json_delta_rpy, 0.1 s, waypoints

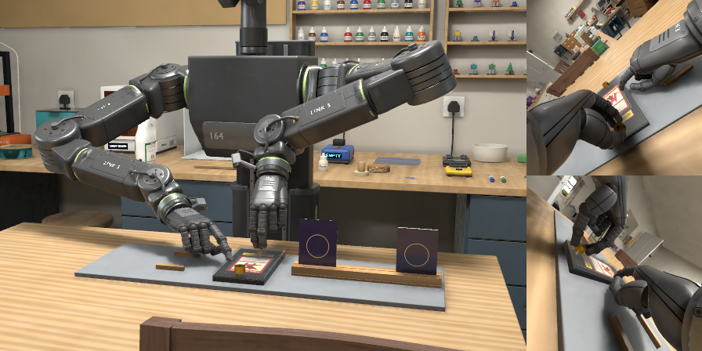R 485 79 4, 26 37 -89, 52 73 45, 0, tips 28 65 79, 24 92 102, 4 34 54, -8 32 50, -19 31 46. L 420 152 40, 0 0 -100, -98 -18 0, 12, tips 13 -26 105, 20 -51 105, 5 -51 105, -8 -34 55, -18 -33 49. Base. Camera 1484 536 354, -93 -33 -17, -34 94 0

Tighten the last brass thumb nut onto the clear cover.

{"right": {"position": {"x": 0.4, "y": -0.7, "z": -5.2}, "rotation": {"roll": -1.2, "pitch": 0.3, "yaw": -0.3}, "thumb": {"thumb_x": 0.3, "thumb_y": 1.5, "thumb_z": 0.3}, "index": {"index_x": -2.2, "index_y": -16.2, "index_z": 3.5}, "middle": {"middle_x": 0.0, "middle_y": 0.0, "middle_z": -0.1}, "ring": {"ring_x": -0.2, "ring_y": -0.5, "ring_z": 0.8}, "little": {"little_x": 0.1, "little_y": 0.0, "little_z": -0.1}}, "left": {"position": {"x": -1.0, "y": 2.5, "z": -1.6}, "rotation": {"roll": 0.0, "pitch": 0.3, "yaw": -41.0}, "grip": 0.00, "thumb": {"thumb_x": 1.0, "thumb_y": -18.0, "thumb_z": -7.0}, "index": {"index_x": -0.9, "index_y": 6.6, "index_z": -2.9}, "middle": {"middle_x": 0.0, "middle_y": 7.0, "middle_z": -3.0}, "ring": {"ring_x": 0.0, "ring_y": 0.0, "ring_z": -3.0}, "little": {"little_x": 0.3, "little_y": -0.1, "little_z": -1.3}}}
